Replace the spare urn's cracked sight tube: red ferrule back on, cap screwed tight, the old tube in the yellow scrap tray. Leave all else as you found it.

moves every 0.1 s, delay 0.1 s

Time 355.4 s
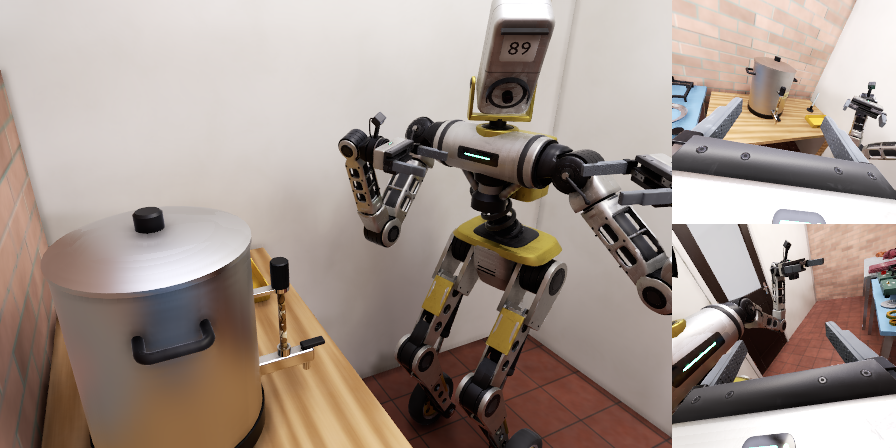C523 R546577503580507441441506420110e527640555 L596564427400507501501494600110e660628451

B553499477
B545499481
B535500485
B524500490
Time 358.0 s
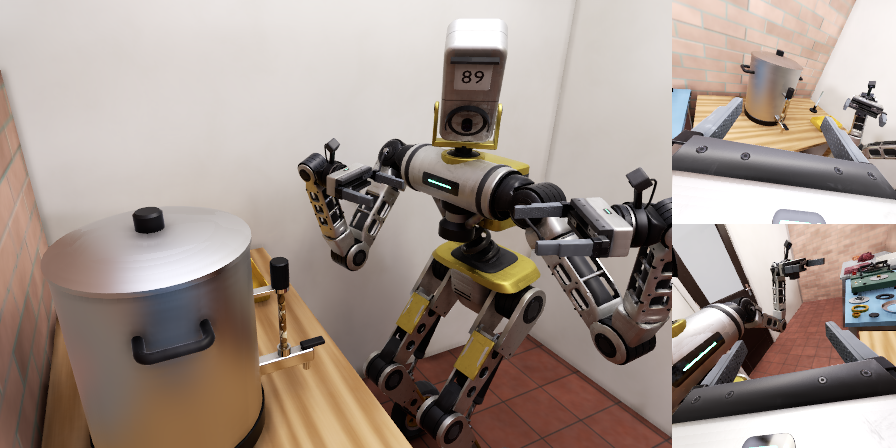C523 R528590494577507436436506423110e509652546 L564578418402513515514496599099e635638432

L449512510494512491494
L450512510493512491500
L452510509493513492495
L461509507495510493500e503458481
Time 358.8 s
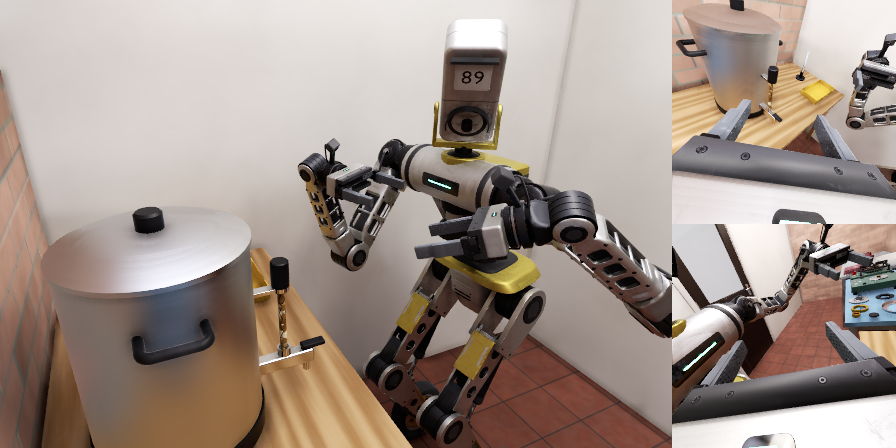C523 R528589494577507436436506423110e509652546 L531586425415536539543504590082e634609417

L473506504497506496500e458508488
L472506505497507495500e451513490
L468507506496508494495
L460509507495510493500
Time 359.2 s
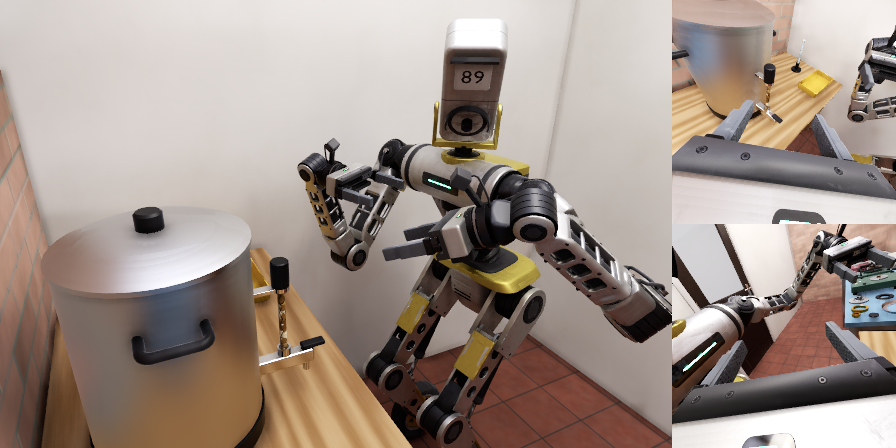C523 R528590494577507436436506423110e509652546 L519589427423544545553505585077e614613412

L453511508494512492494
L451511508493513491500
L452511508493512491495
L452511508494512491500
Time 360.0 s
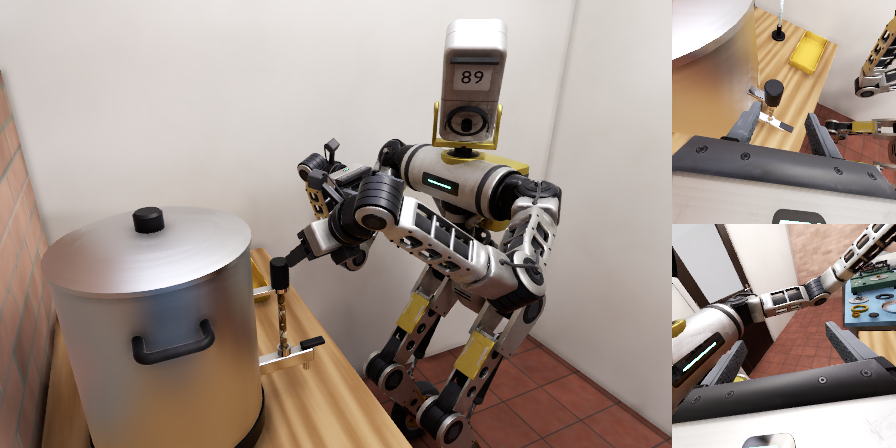C523 R528590494577507436436506423110e509652546 L481597434455568557579501561062e565597421

L486504501498503498500
L493502500499501499500
L497500500
L499500500500500500500
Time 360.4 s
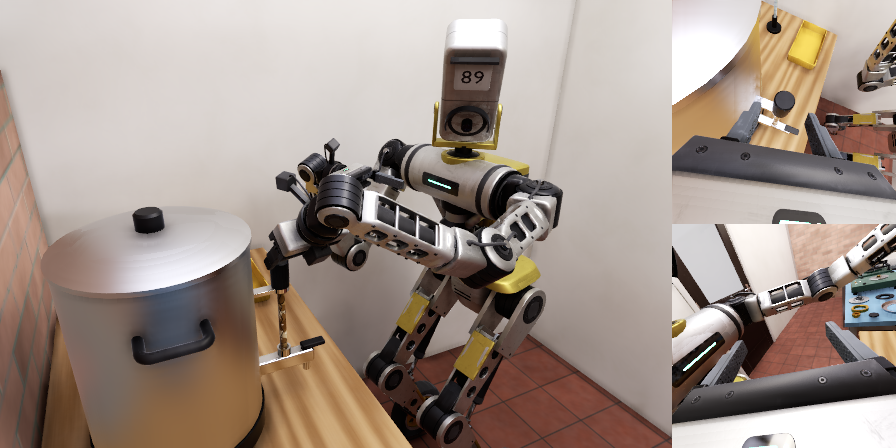C523 R528590494577507436436506423110e509652546 L477598434459571557581500559062e560593425

hold
hold
L496508506500500500494
L491516512500500500489
L489519515
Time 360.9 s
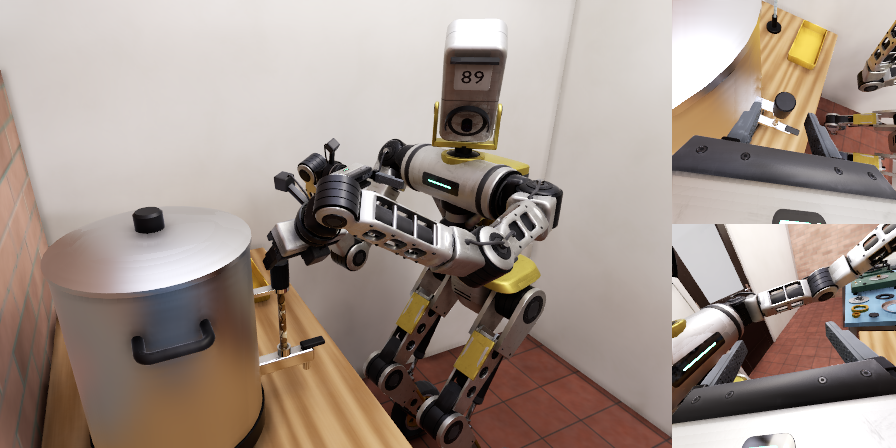C523 R528590494577507436436506423110e509652546 L476600436459571557581500559051e559595425

L489518515500500500497
L491517513
L492514511
L495509507
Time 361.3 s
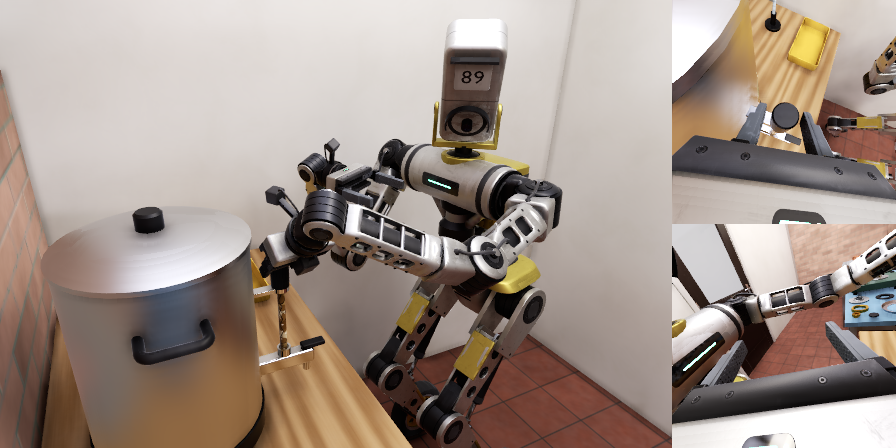C523 R528590494577507436436506423110e509652546 L471609442459571557581500559048e558599427

L497505504
L499502502
hold
hold
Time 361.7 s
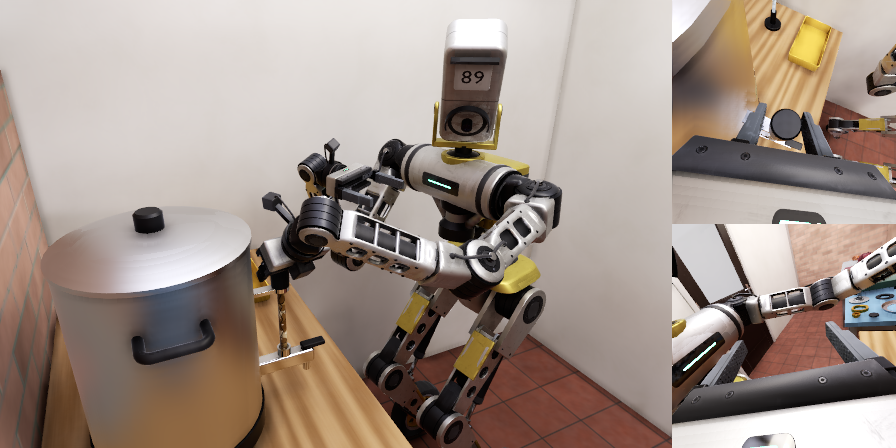C523 R528590494577507436436506423110e509652546 L471610443459571557581500558048e557600427

L500500499500500500460
L500500499500500500460
L500500500500500500464
hold
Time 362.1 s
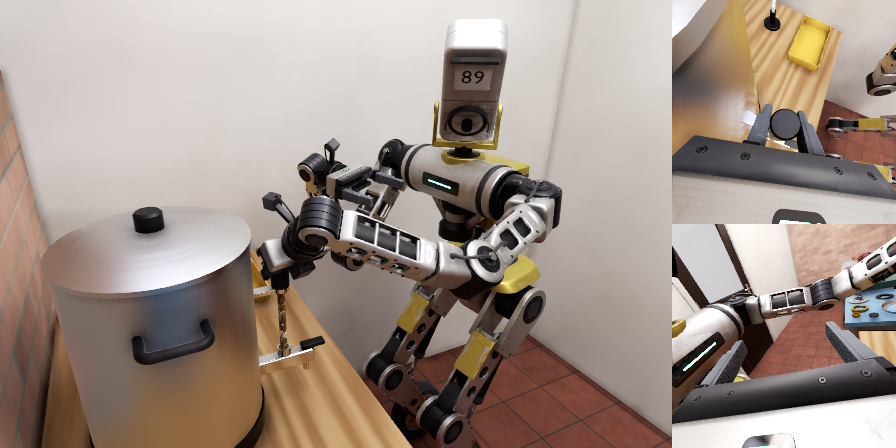C523 R528590494577507436436506423110e509652546 L471610443459571558581500558033e557600427

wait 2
L499500499500497500500
L499500499500493500500
L498500498500485500500
L497500497500478500500
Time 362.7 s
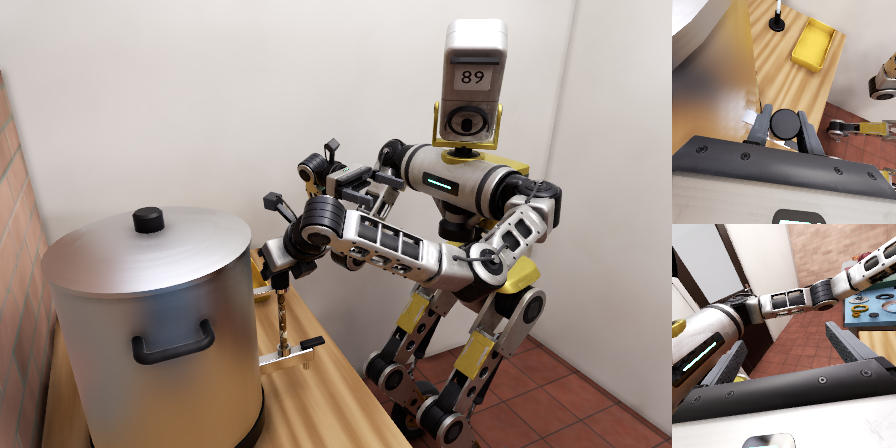C523 R528590494577507436436506423110e509652546 L470610443453571553575500566033e560602425

L496500495500468500500
L496500494500460500500e520513489
L496500492500455500500
L498500491500453500500
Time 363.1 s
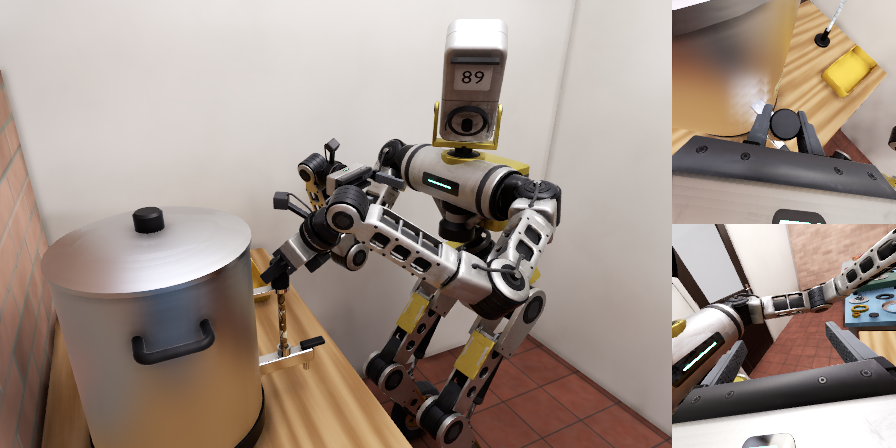C523 R528590494577507436436506423110e509652546 L469610441432571521529500596033e568607421

L499500491500451500500
L501500491500449500500
L502500491500449500500
L504500492500449500500e466481523
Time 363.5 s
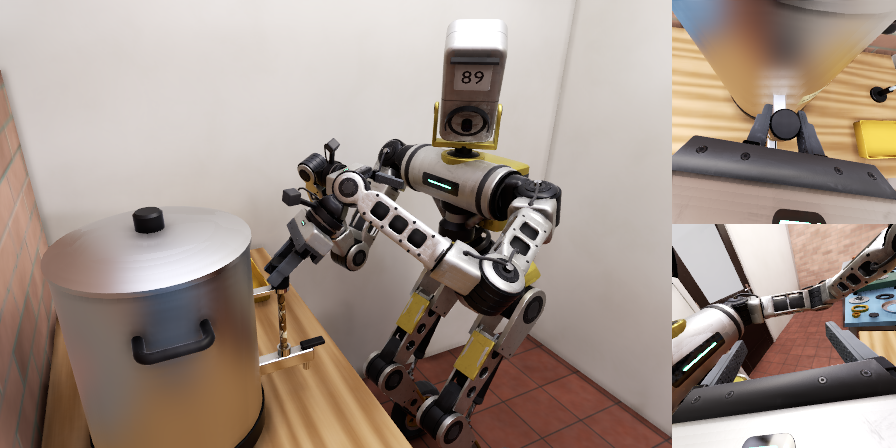C523 R528590494577507436436506423110e509652546 L469610437439571464449500586033e562603424

L505500493500448500500e466464525
Re500501499 L506501494500449499500e468453530
L507501495500451499500e470454536
L507501496500455500500e471464541
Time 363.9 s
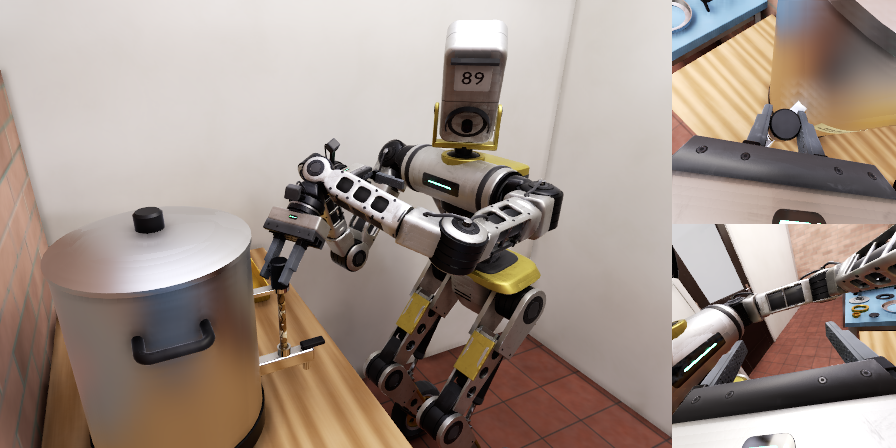C523 R528589494577507436436506423110e509652546 L472610435473571435408500538033e548587437

L506500498500464500500e478473538
L504500499500476500513e485482529
L501500499500496500500e500484506
L497500499500516500500e515487482
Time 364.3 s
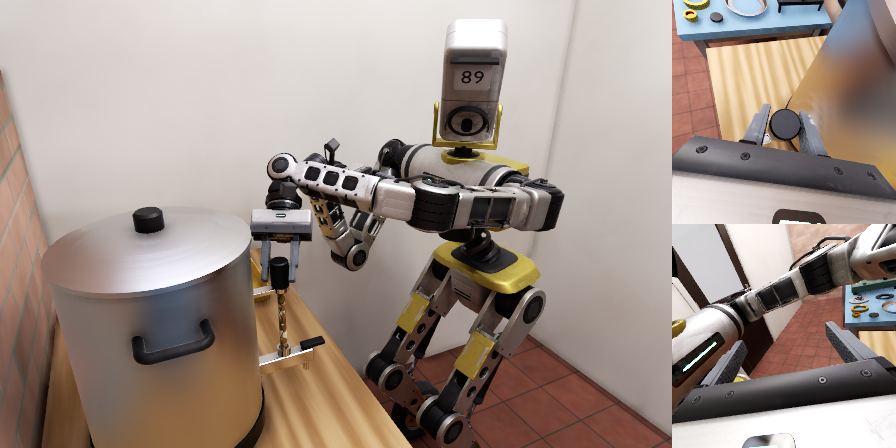C523 R528590494577507436436506423110e509652546 L473610434494570429400500509046e543577448

L494500500500535500500
L492500502500548500500
L492500505501555500500
L492500507501558499500
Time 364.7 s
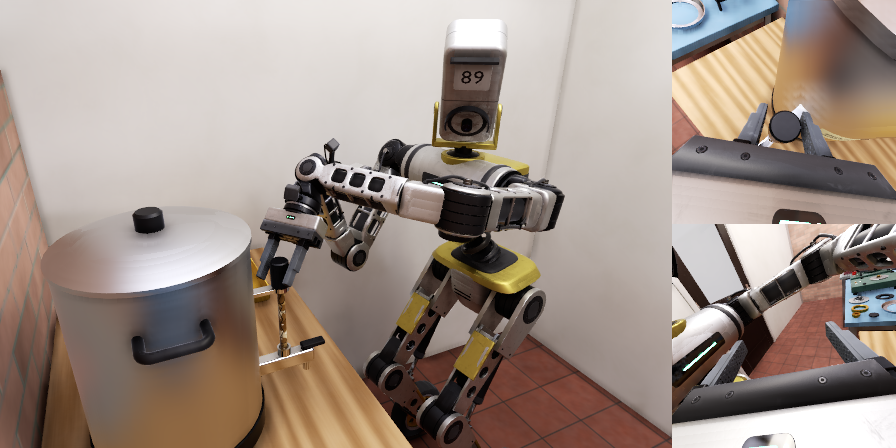C523 R528590494577507436436506423110e509652546 L470610436450571451430500571046e558576429

L494500509500556500500
L496499509500552501500
L497499508500547500500
L498499507500543500500
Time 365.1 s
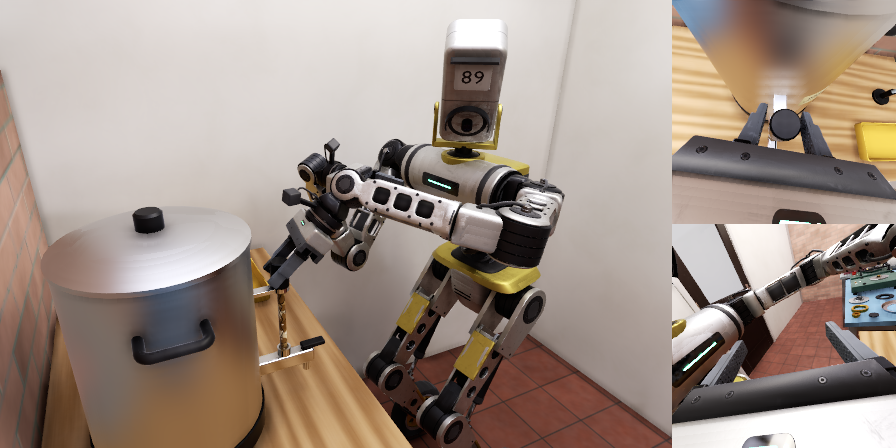C523 R528590494577507436436506423110e509652546 L469610439430571497497500600046e573583417

L500500508500541500500
L501500507500541500500
L502500507500542500500e485519506
L503500507500543501500e472522513
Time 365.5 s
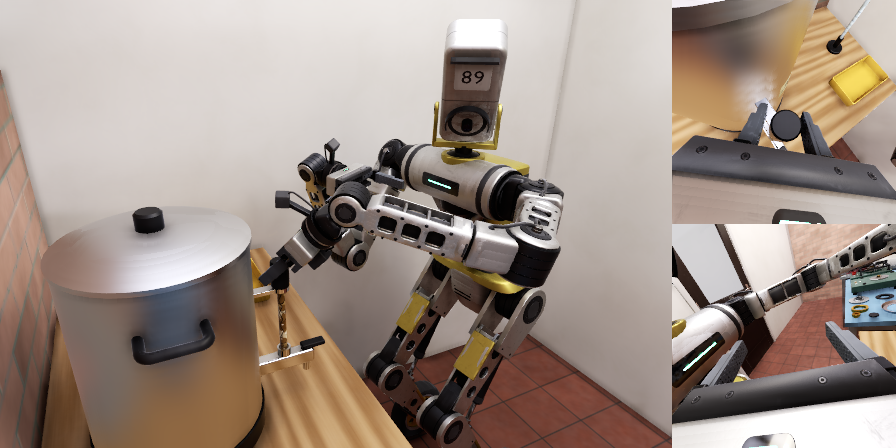C523 R528590494577507436436506423110e509652546 L469609441438571533547500588046e572590417

L504501506500538501500e469514517
L504501505500530500476e473503517
L502500502499508500500
L498500498499485500500
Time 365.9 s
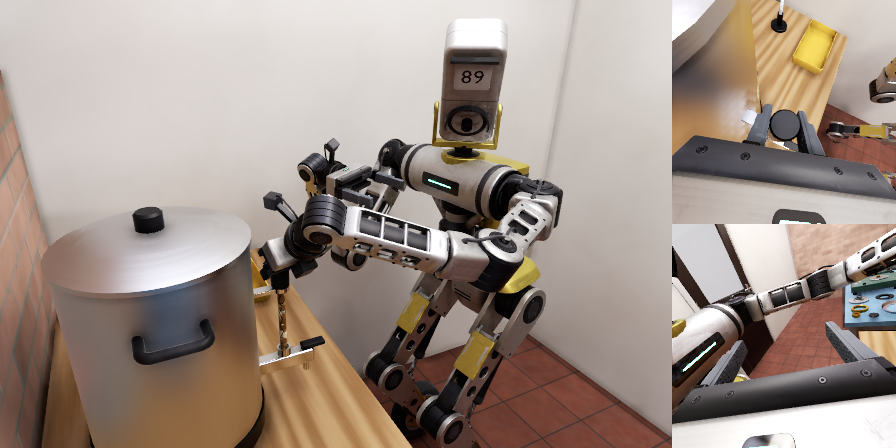C523 R528590494577507436436506423110e509652546 L470610443455571555577500564033e563593423

L496500495499469500500
L495500493499461500500
L496500492499458500500
L497500492499458500500
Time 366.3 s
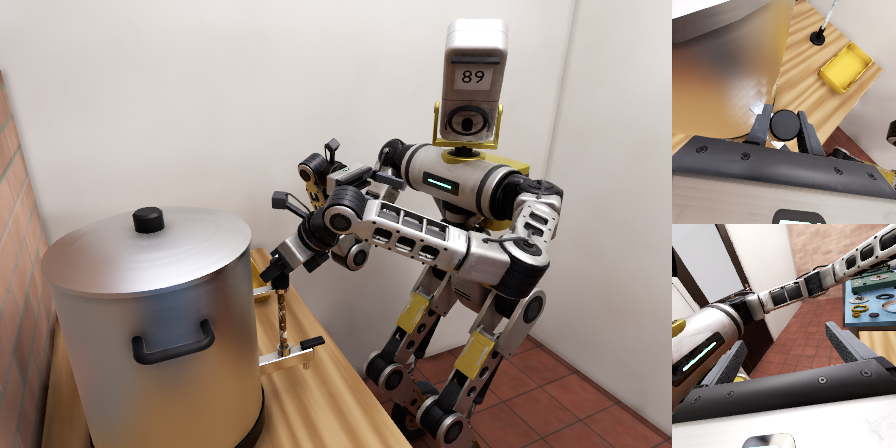C523 R528590494577507436436506423110e509652546 L469610441432571520527500596033e573592417

L498500492499458500500e501490500
L500501492500457500500
L501501491500453500500
L502501491500450500500
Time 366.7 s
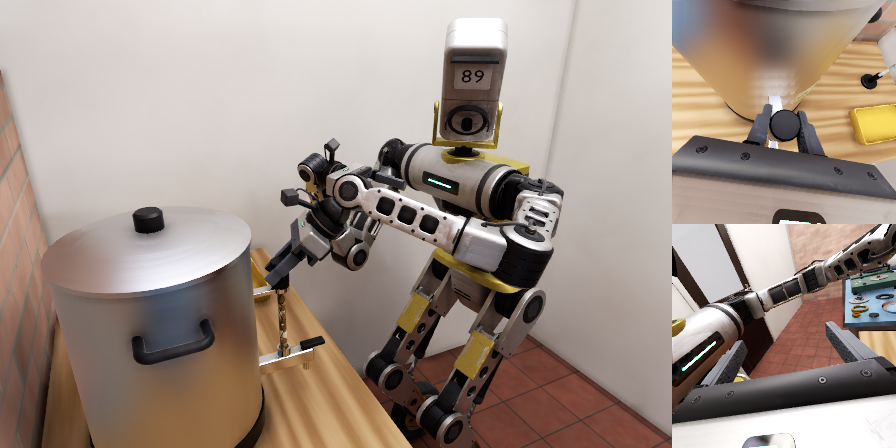C523 R528590494577507436436506423110e509652546 L469610437434571474462500593033e569587419

L504501490500445500500
L506501491500442500500
L508501492500442500500
L509501495500446499500e459484552
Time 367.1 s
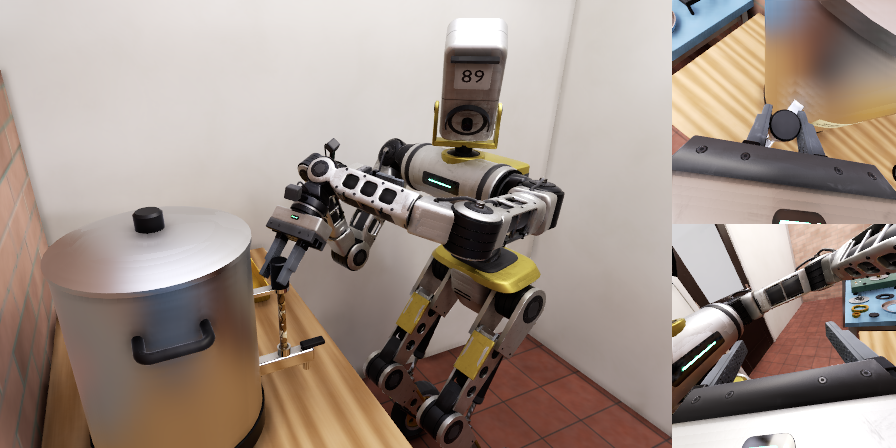C523 R528590494577507436436506423110e509652546 L471609435468571437410500545033e551582434

L508501497500457499500e470481547
L505500498500472500513e481486534
L501500499500496500500e500488506
L497500500500520500500e516486480
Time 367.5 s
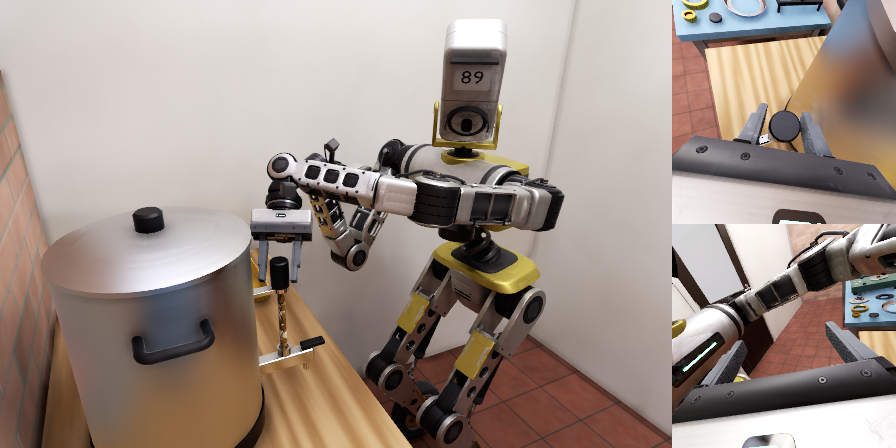C523 R528590494577506436436506423110e509652546 L473609434495571429400499506046e543575447

L494500501500538499500
L492501503500549499500
L491501506501556500500
L493500508501558500500
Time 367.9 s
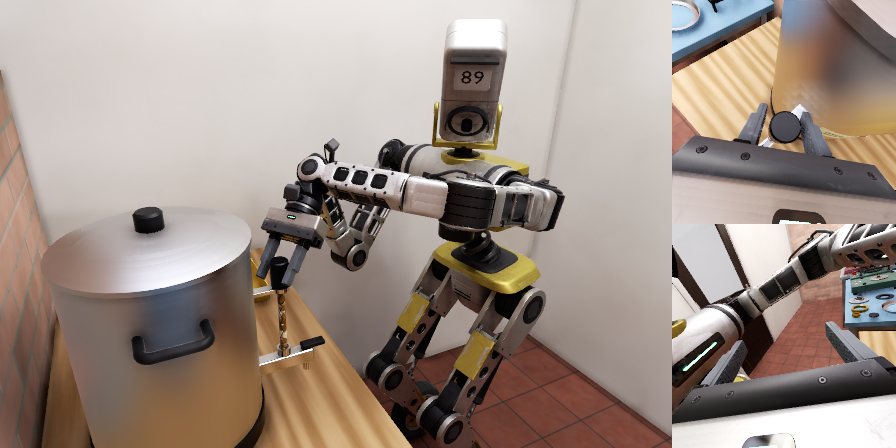C523 R528590494577507436436506423110e509652546 L470610436448571453433500575046e559574429

L495500509500554500500
L496499509500549500500
L497500508500546500500
L499500507500543501500
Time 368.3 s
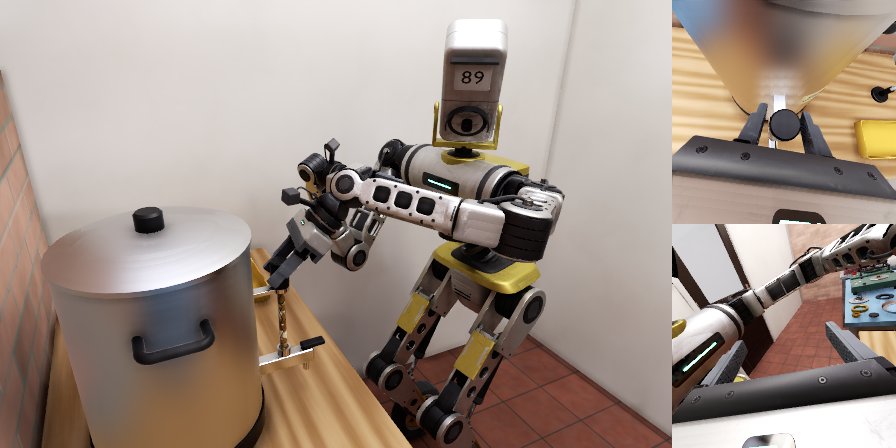C523 R528590494577507436436506423110e509652546 L469610439430571499499500600046e574581417

L500500507500541501500
L501500507500540500500
L502500507500541499500e481523507
L503499508500542500500e471526513
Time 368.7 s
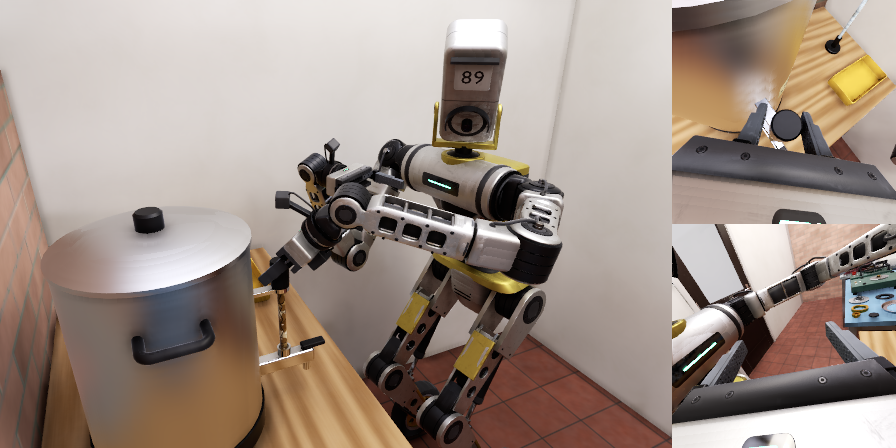C523 R528590494577507436436506423110e509652546 L469609442441571539555499584046e572589417

L504501507500537501500e468516516
L504501504500529501476
L501501501499508500500
L498499498499485500500
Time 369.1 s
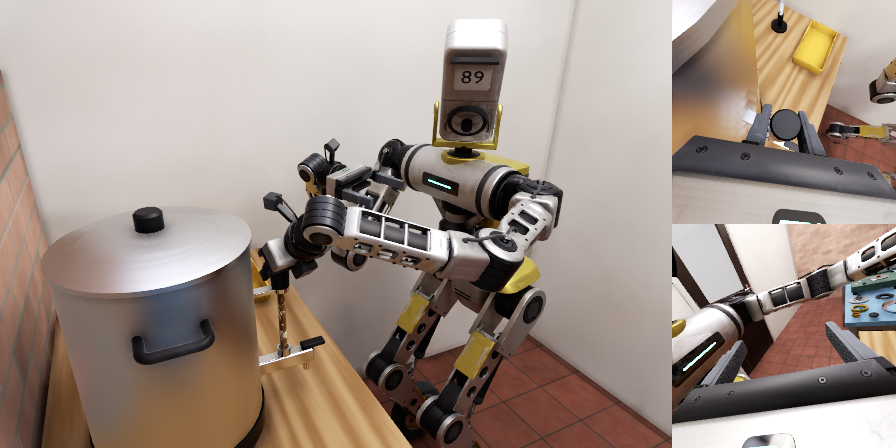C523 R528590494577507436436506423110e509652546 L470610443453571553575499566033e563593423

L496499495499469500500
L495499494499461500500
L496499493499457500500
L497499492499458500500
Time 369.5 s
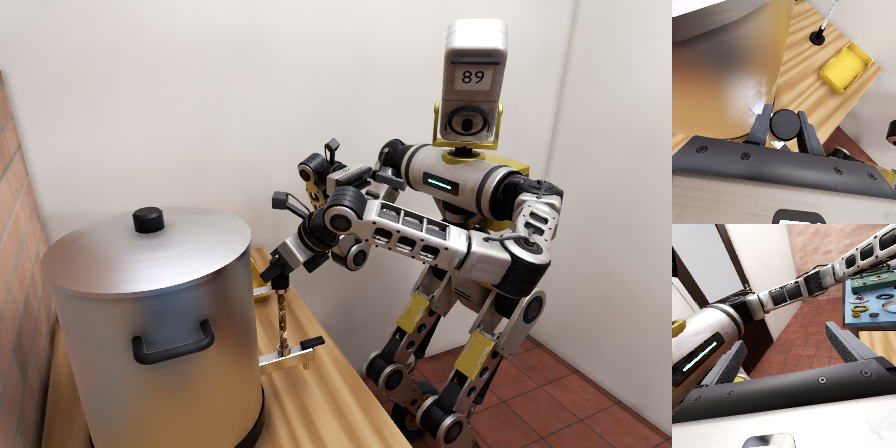C523 R528590494577507436436506423110e509652546 L469610441434571524534500594033e573591416

L498499492500459500500e499488501
L499500492500457500500e487490507
L501500491500454500500
L502500491500452500500
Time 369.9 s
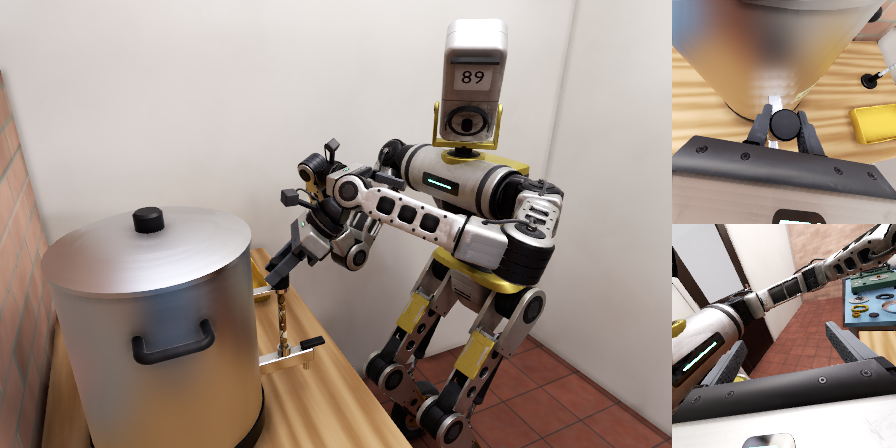C523 R528589494577507436436506423110e509652546 L469610438432571480472500596033e570586419

L504500490500447500500
L506500491500442500500
L508500492500441500500
L509500494500445499500e456485553
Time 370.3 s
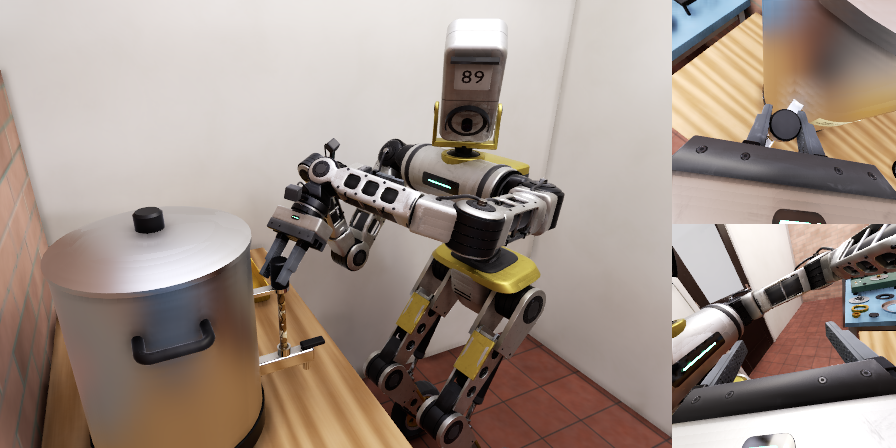C523 R528590494577507436436506423110e509652546 L471610435467571438411500546033e551581434

L508500497500456499500e469481548
L506500498500468500500e479487538
L503499498500483500500e487494523
hold
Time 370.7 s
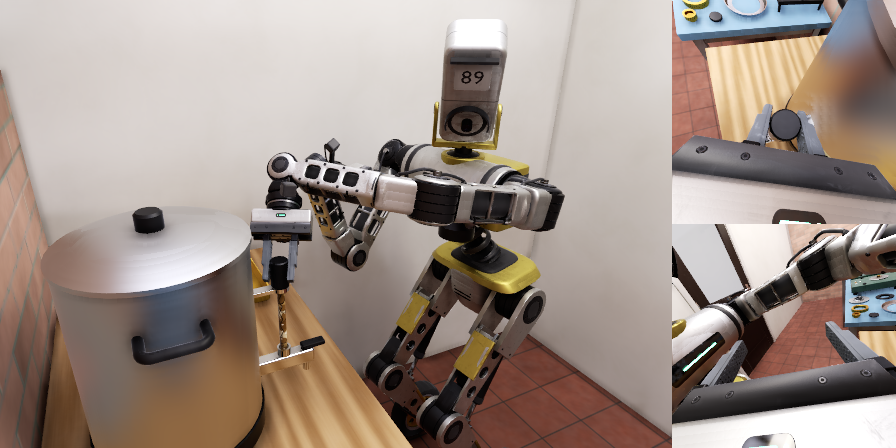C523 R528590494577507436436506423110e509652546 L474610434500571429400500499033e542576450

L501499498500499500500
hold
L500499498500501500513
L498499498500511500500
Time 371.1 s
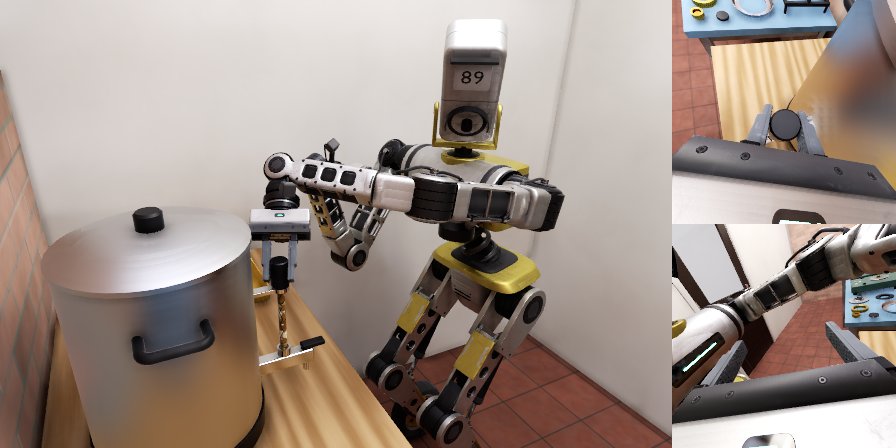C523 R528590494577507436436506423110e509652546 L473609434498571429400499501046e542576450

L496501500500523499500
L494501502500537499500
L492501503500548500500
L492500505501555500500
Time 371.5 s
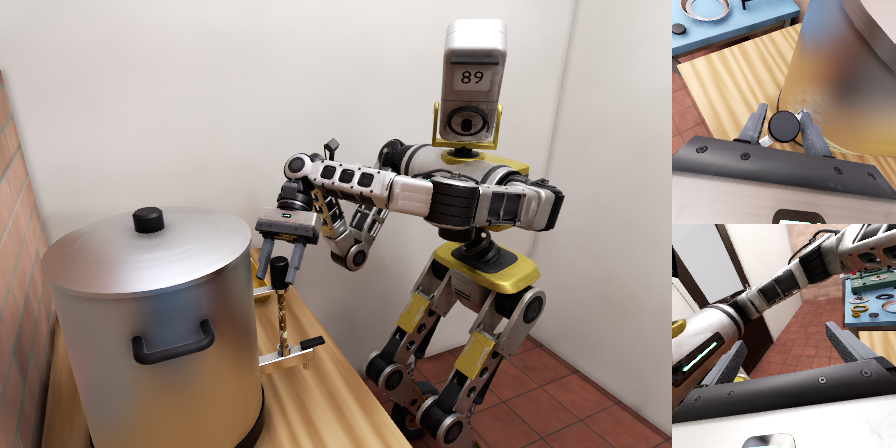C523 R528590494577507436436506423110e509652546 L471609434466570438412500548046e553574434

L493501508501558499500
L495501509500555500500e544512465
L496500509500550500500e538509475
L498499509500545500500e528511483
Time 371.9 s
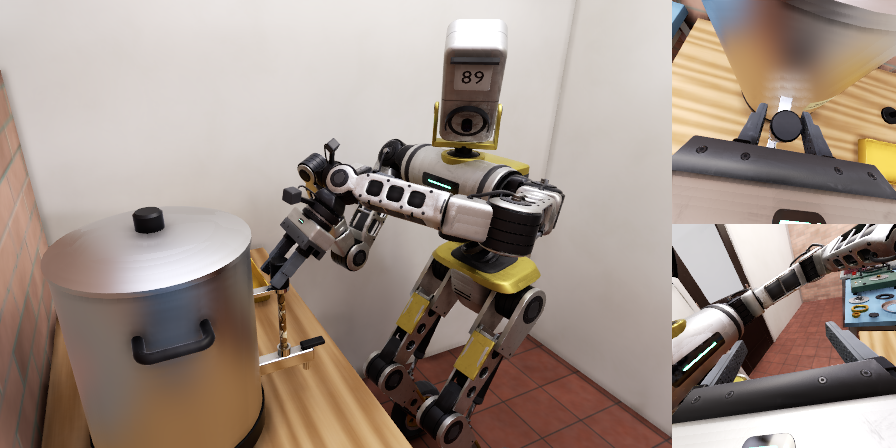C523 R528590494577507436436506423110e509652546 L469609438431571487481500598046e572578419

L499500507501542500500
L500501507500540500500
L500500507500539500500
L502500507500540500500e484526505
